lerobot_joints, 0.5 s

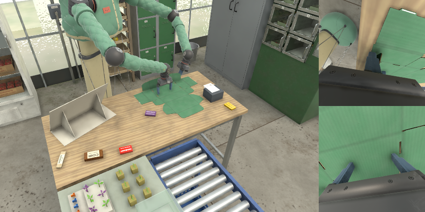R joints 72 27 -113 95 68 -61 106, 672 -44 15, 0 0 -100, -48 -88 0, 109. L joints 53 45 -84 91 -92 63 -79, 690 190 31, -20 -37 -91, 88 -48 0, 0. Torso joints 900. Base. Camera 1423 -1439 1135, -39 67 -63, 87 50 0
{"right_j1.pos": 71.6, "right_j2.pos": 27.1, "right_j3.pos": -113.4, "right_j4.pos": 95.3, "right_j5.pos": 67.7, "right_j6.pos": -61.2, "right_j7.pos": 106.2, "right_grip.pos": 99, "left_j1.pos": 52.9, "left_j2.pos": 45.0, "left_j3.pos": -84.0, "left_j4.pos": 91.3, "left_j5.pos": -91.7, "left_j6.pos": 63.3, "left_j7.pos": -79.1, "left_grip.pos": 0, "t1.pos": 899.9, "forward.pos": 0.0, "left.pos": 0.0, "turn_left.pos": 0.0}

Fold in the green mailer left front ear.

{"right_j1.pos": 70.9, "right_j2.pos": 26.4, "right_j3.pos": -114.0, "right_j4.pos": 94.0, "right_j5.pos": 67.6, "right_j6.pos": -61.0, "right_j7.pos": 105.5, "right_grip.pos": 100, "left_j1.pos": 55.3, "left_j2.pos": 38.5, "left_j3.pos": -86.4, "left_j4.pos": 93.6, "left_j5.pos": -100.7, "left_j6.pos": 64.9, "left_j7.pos": -66.7, "left_grip.pos": 0, "t1.pos": 898.4, "forward.pos": 0.0, "left.pos": -0.1, "turn_left.pos": 0.0}
